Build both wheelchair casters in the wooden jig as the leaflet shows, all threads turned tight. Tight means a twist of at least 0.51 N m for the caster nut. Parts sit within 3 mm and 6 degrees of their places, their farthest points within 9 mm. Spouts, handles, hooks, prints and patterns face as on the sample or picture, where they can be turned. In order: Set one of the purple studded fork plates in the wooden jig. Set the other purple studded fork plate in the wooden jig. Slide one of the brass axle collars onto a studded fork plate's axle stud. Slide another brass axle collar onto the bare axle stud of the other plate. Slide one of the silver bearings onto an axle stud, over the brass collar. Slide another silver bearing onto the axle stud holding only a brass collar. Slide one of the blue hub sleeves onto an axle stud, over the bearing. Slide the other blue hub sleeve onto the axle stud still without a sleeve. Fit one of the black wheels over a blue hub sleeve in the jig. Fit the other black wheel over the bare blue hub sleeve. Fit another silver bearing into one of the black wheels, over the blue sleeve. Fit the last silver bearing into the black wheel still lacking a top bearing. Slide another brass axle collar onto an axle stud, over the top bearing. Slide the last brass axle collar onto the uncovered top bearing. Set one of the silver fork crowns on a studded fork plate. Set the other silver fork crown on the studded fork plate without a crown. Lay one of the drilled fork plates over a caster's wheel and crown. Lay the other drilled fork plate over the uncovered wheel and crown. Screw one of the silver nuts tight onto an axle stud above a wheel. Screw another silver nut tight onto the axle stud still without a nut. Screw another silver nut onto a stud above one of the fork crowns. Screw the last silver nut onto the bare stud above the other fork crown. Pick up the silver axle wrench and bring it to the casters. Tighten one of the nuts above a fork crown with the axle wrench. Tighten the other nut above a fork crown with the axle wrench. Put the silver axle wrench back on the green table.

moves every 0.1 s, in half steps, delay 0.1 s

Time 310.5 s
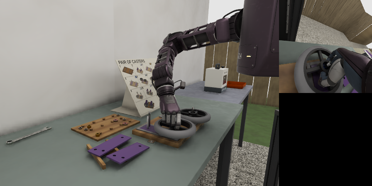C512 R535564405506600503513503401018t513517591i514559591m505538553r492536547l481535543e545490482

hold
R502506500t501507498i501492498
Rt501503499i501496499
Rt500499500i500501500
Rt500497500i500503500
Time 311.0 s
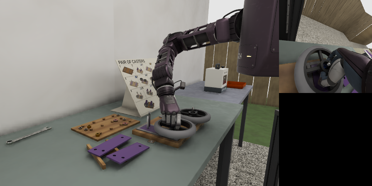C512 R535565405506600503513503401019t513517591i514559591m505538553r492536547l481535543e545490482

Rt498495500i499504500
hold
Rt500498500
Ri500501500
